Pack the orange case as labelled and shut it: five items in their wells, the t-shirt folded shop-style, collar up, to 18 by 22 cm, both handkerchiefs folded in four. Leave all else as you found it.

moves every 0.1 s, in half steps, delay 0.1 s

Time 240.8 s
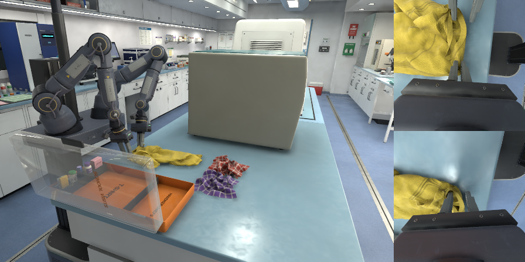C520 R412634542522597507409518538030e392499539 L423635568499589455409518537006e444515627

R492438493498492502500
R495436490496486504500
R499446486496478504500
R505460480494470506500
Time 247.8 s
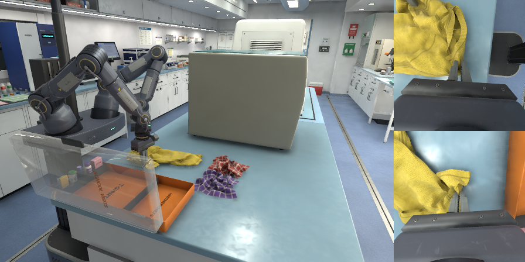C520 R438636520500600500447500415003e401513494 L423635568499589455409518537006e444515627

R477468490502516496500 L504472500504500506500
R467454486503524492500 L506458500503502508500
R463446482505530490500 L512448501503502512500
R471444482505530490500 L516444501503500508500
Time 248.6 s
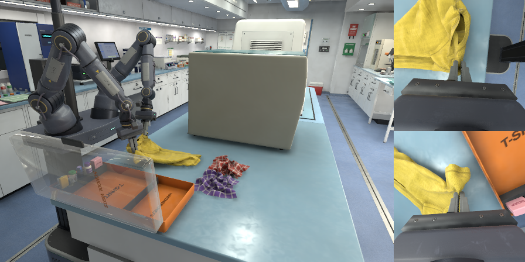C520 R429616513515599504419514443003e380493491 L430615568494590457408512538006e424493629

R493454482509532487500 L530440498495500488500
R493454484507530486500 L532440498495500488500
R495454484507530486500 L532440496495500488500
R497452486507530488500 L534440494495500488500
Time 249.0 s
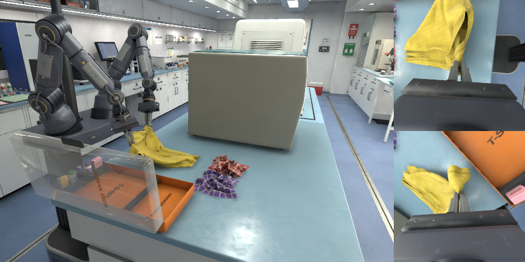C520 R428606509525597505410526464003e368487491 L437602567502588453410522537006e412486633

R497448488509530487500 L537436492495500488500
R499444488509528485500 L539434493495500486500
R501442490507526484500 L539432493493500486500
R511434489507522482500 L545428491493500484500
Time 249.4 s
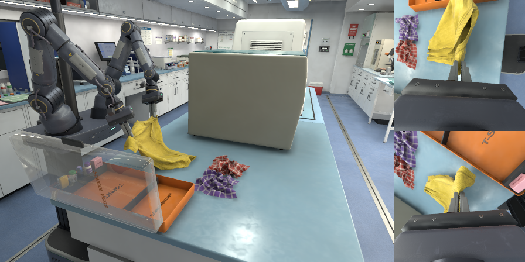C520 R428594506537593505408537486003e355481492 L446588566511586450412533536006e402482636

R519432487507518482500 L545426491493500482500
R527430482507516482500 L545426487493500482500
R533428480507514482500 L547428487493500484500
R537428480507514482500 L549426487493500484500
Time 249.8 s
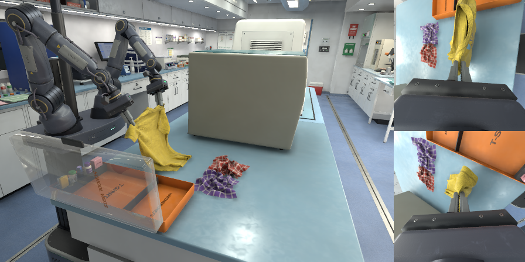C520 R435577502551586504414551501003e344479492 L458570563523580445418547534006e395480638

R539430481507516482500 L549428485493500484495
R543428479507516480500 L553428483493500482500
R543430479505514480500 L553432483493500482500
R545432479501510480500 L555430482491500481500
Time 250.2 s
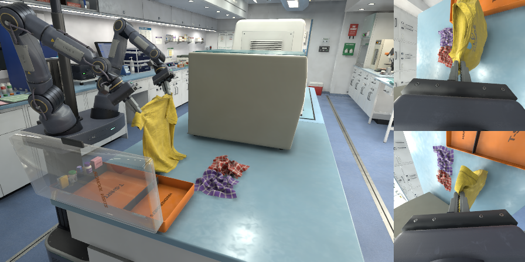C520 R444564498561579503421560512003e340479492 L468557560532575442424557532004e393480638

R548434477495504480500 L557432480491500481500
R552438475491500479500 L558436478491500479500
R556438474491500479500e512504493 L560436476491500479500
R558440474491502481500 L562438476491498479500
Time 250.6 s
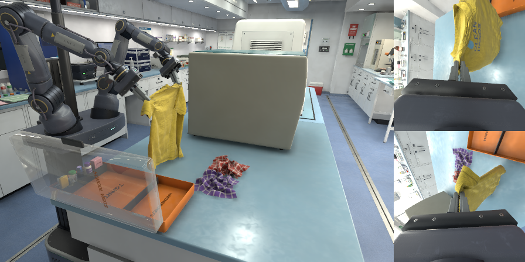C520 R457548492573568498432573509003e341479492 L483541554542564436434570527004e397481637

R556444474493502482500 L562442478491498481500
R552450477493500482500 L555450482493500482500
R545460479493500486500 L545458483495500484500
R535470484495500490500 L535468486495498488500
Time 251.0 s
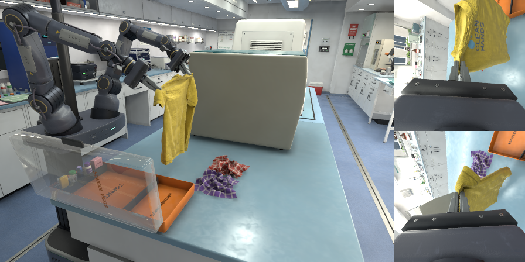C520 R468540488580560495440580506003e346480491 L493532549549557434443578524004e403482634

R523478489497500492500 L525478492497498492500
R511486493498500494500 L512486497
hold
hold
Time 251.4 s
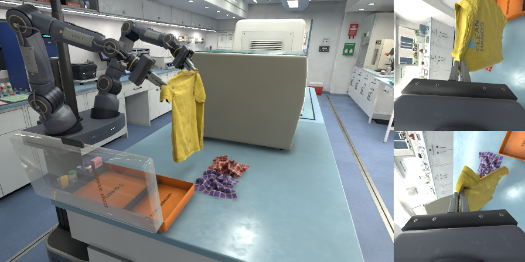C520 R471537487582557494443582505003e348480491 L497529548551554433445580523004e405483634

hold
hold
hold
hold
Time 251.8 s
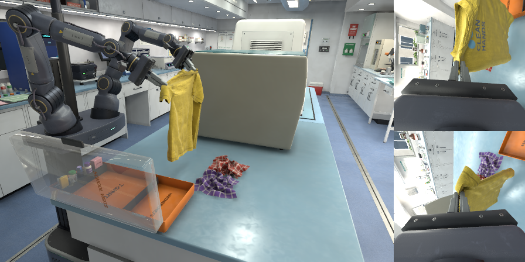C520 R471537487582557494443582505003e348480491 L497529548551554433445580523004e405483634

hold
hold
hold
hold
